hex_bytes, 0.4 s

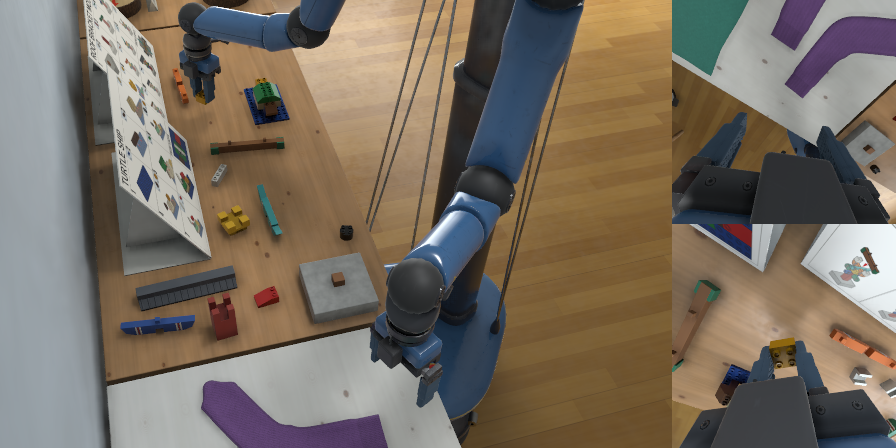R -326 1171 1567, -1 100 0, -84 -1 54, 30. L 122 996 616, 0 100 0, -64 0 77, 94. Base. Camera 1258, 1 73 69, 100 -2 0

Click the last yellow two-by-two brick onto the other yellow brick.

3DD67E73380E80F2DFFEB800800800800800800000800800800
